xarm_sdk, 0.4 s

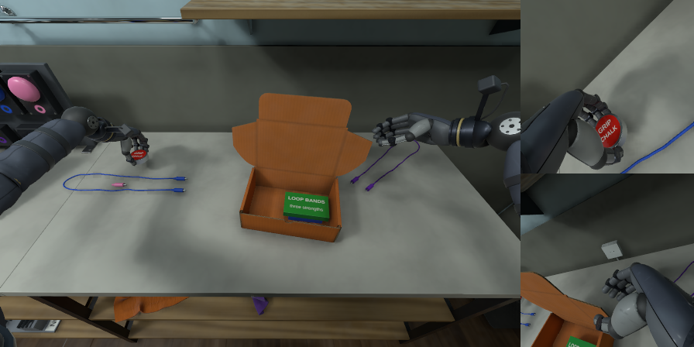R 643 -200 223, -11 87 -49, 99 6 -12, 36, tips 15 21 124, 21 73 125, 4 73 126, -13 73 122, -28 75 109. L 637 522 56, 0 0 -100, -100 0 0, 53, tips 15 -13 124, 21 -81 125, 4 -82 125, -12 -75 122, -27 -77 109. Base. Head 10 45. Camera 130 15 563, 69 12 -71, 18 -98 0
right.set_servo_cartesian([642.8, -199.6, 222.7, -166.2, -59.8, 81.3])
right.set_gripper_position(320)
right.move_thumb(14.7, 21.4, 124.3)
right.move_index(21.2, 72.5, 125.2)
right.move_middle(3.8, 72.6, 125.6)
right.move_ring(-12.5, 73.2, 121.7)
right.move_little(-27.7, 75.3, 109.4)
left.set_servo_cartesian([637.5, 522.5, 56.5, 180.0, -0.1, -90.0])
left.set_gripper_position(471)
left.move_thumb(15.4, -13.2, 124.2)
left.move_index(21.0, -80.9, 125.4)
left.move_middle(3.7, -81.8, 125.2)
left.move_ring(-12.3, -75.4, 121.6)
left.move_little(-27.2, -77.2, 109.2)
base.move(0.0, 0.0, 0.0)
head.move(10.2, 45.2)

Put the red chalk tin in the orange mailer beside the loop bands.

right.set_servo_cartesian([642.9, -199.7, 222.8, -166.3, -59.8, 81.3])
right.set_gripper_position(323)
right.move_thumb(14.8, 21.3, 124.3)
right.move_index(21.1, 71.7, 125.2)
right.move_middle(3.8, 71.9, 125.5)
right.move_ring(-12.5, 72.7, 121.6)
right.move_little(-27.8, 74.9, 109.4)
left.set_servo_cartesian([616.6, 423.3, 73.1, 179.9, -0.2, -90.0])
left.set_gripper_position(339)
left.move_thumb(16.2, -26.0, 122.5)
left.move_index(20.8, -72.5, 124.7)
left.move_middle(3.9, -76.4, 124.4)
left.move_ring(-12.3, -75.2, 121.6)
left.move_little(-27.2, -77.0, 109.2)
base.move(-0.2, 0.0, 0.0)
